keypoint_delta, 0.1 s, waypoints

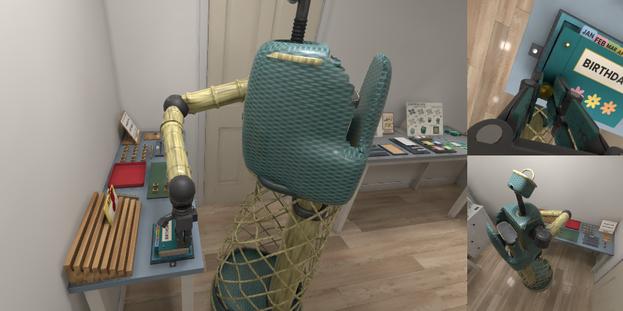R -125 717 609, 0 100 0, -35 0 94, 18. Base. Camera 1596, 4 50 87, 100 -8 0

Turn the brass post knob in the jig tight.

R500500500481499516520499483 B500500501
